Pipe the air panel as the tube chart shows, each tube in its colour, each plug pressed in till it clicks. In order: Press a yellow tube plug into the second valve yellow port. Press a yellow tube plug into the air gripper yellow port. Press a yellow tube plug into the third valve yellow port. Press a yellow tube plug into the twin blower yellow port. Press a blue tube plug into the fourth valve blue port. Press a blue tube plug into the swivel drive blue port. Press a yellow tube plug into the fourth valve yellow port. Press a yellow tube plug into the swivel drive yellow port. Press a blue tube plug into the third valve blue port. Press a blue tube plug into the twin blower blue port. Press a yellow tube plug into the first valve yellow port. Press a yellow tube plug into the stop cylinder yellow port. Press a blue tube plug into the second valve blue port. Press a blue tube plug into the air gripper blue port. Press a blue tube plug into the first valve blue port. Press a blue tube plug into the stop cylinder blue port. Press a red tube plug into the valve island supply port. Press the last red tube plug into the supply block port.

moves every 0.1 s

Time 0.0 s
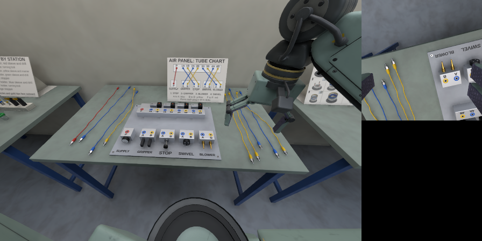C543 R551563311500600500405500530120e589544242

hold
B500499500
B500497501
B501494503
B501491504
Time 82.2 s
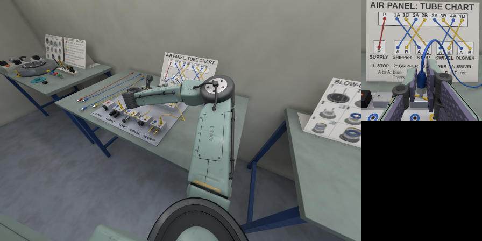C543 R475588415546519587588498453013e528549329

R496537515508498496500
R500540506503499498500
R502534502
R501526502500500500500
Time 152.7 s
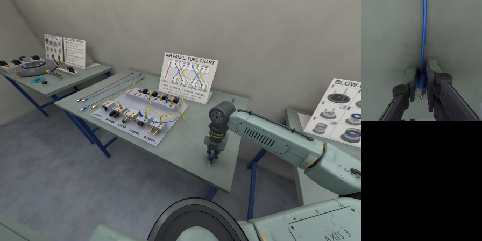C543 R536627322501599487589494454012e594564260

hold
R501497500
R499490501500500500500
R495480503502502501500
R491471505503505501500e498485500
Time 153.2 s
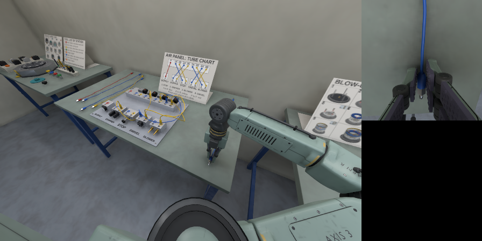C543 R535623323500599488588494453012e593563260

R485462509505510502500e496480503
R478455514507515504500e495478504
R471450518509519506500e493476506
R467448520511522507500e491474507
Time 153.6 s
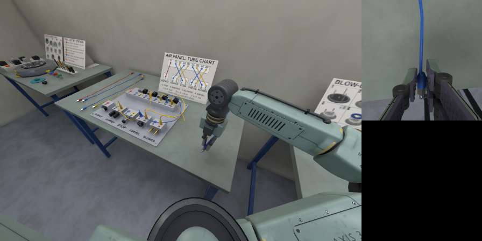C543 R527604328494600499577504436012e591553262

R464446522511524508500e490473508
R462444523511525510500e490481514
R463445523510524512500e491489519
R465448522510522512500e492497524
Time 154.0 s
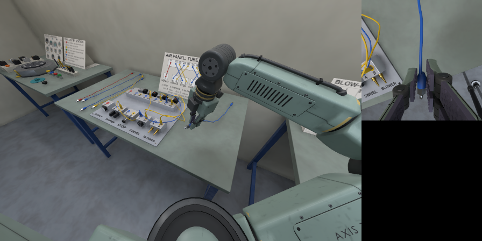C543 R511581337484597518548524416012e587544268

R465447522509522513500e490496527
R465449522508522513500e488493528
R465449523508521514500e485494531
R467454523509518513500e483498534
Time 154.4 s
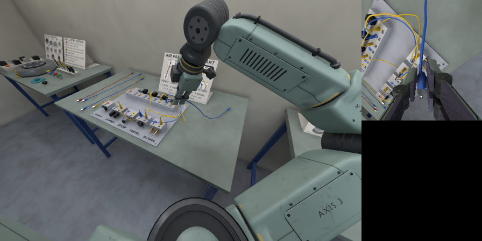C543 R496559347476590536514540410012e581541281

R468465529512513507500e480498537
R470480535514507499500e476498539
R472498543517500489500e471502543
R475513548519494479500e469503541
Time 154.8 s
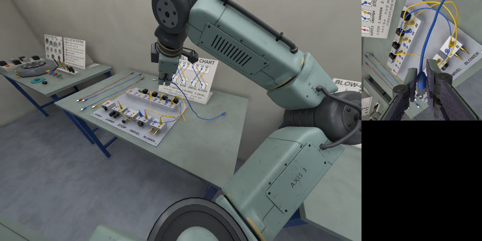C543 R484549361481581555505557418012e570541298

R475523553520491472500e465503540
R477527554519491468500e462504538
R477528553517491466500e458502535
R477529554515492463500e453506536
